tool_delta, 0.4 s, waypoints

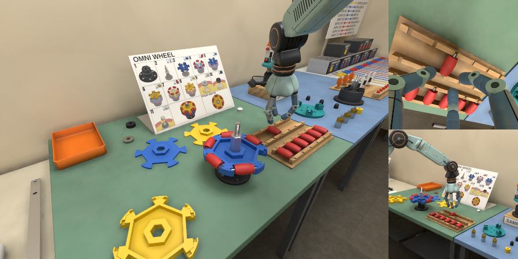R 281 291 574, 14 99 9, 80 -17 57, 33, tips 0 -37 147, 15 9 147, -16 8 147. Base. Camera 376, -1 51 86, 100 2 0

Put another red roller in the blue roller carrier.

R499500554499501500500t500500500i500500500m500500500 B500500500
